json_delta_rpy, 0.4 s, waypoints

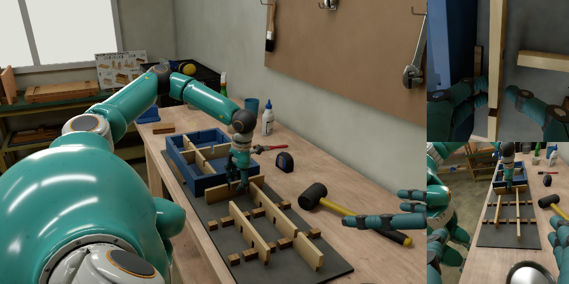R 461 -241 305, -17 87 -46, 99 13 -11, 126, tips 0 -75 146, 12 74 147, -12 74 147. L 449 265 61, -1 15 -99, 4 -99 -15, 19, tips 0 19 145, 12 -18 146, -12 -17 146. Base. Camera 45 -535 637, 34 84 -43, 92 -38 -1

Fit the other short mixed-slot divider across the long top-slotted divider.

{"right": {"position": {"x": 0.2, "y": 0.0, "z": -0.3}}, "left": {"position": {"x": -0.2, "y": 2.0, "z": -1.8}, "grip": 0.10, "thumb": {"thumb_x": 0.0, "thumb_y": -5.5, "thumb_z": -1.7}, "index": {"index_x": 0.0, "index_y": 5.1, "index_z": -1.3}, "middle": {"middle_x": 0.0, "middle_y": 5.2, "middle_z": -1.2}}, "base": {"forward": -0.7, "left": 0.2, "turn_left": 0.0}}
